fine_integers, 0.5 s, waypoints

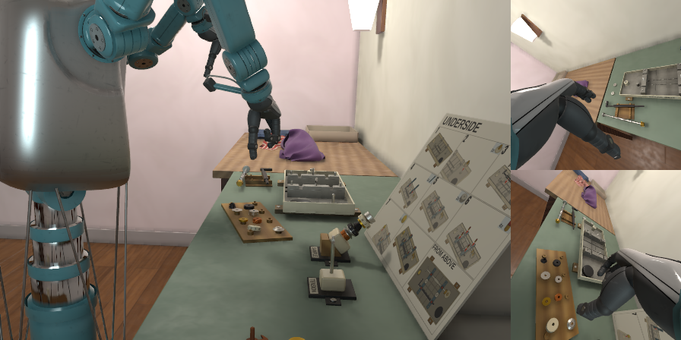R 303 -425 177, 0 0 -100, 97 23 0, 40, tips 15 5 124, 16 76 108, 6 43 74. L 464 -91 347, 0 0 -100, -100 0 0, 96, tips 15 12 123, 21 -106 124, 4 -106 125. Base. Camera -416 -1132 332, 69 70 -19, 72 -70 2
30271,-42479,17735,19473,24629,77,3972,1524,474,12380,1622,7555,10829,606,4335,7440,46384,-9124,34736,22220,-22191,-5,9600,1519,1196,12310,2119,-10568,12423,408,-10622,12529,0,0,0

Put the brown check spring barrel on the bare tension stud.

28193,-41323,14218,18233,25582,20,1870,1629,2129,10712,1710,6798,10662,609,4398,7472,46394,-9115,34732,22227,-22192,-9,9600,1519,1197,12310,2119,-10568,12423,408,-10622,12529,-31,58,-4
